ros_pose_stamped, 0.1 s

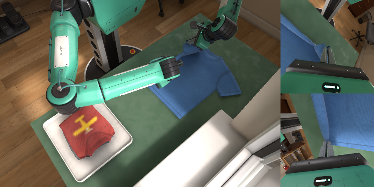R 453 -140 42, -51 4 -86, 86 -5 -51, 4. L 475 110 107, -60 4 -80, -37 87 32, 4. Base. Camera 834 -524 846, -38 32 -87, 69 72 -3
right_pose: {position: {x: 0.4533, y: -0.1397, z: 0.0416}, orientation: {x: -0.702, y: -0.661, z: 0.179, w: 0.196}}
right_gripper: {position: 0.0038}
left_pose: {position: {x: 0.4752, y: 0.1097, z: 0.1071}, orientation: {x: 0.231, y: -0.919, z: -0.096, w: 0.304}}
left_gripper: {position: 0.0038}
base: {forward: 0.0000, left: 0.0000, turn_left: 0.000}

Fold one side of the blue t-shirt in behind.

right_pose: {position: {x: 0.4492, y: -0.1398, z: 0.0422}, orientation: {x: -0.708, y: -0.667, z: 0.157, w: 0.171}}
right_gripper: {position: 0.0000}
left_pose: {position: {x: 0.4582, y: 0.1095, z: 0.1110}, orientation: {x: 0.234, y: -0.933, z: -0.083, w: 0.262}}
left_gripper: {position: 0.0000}
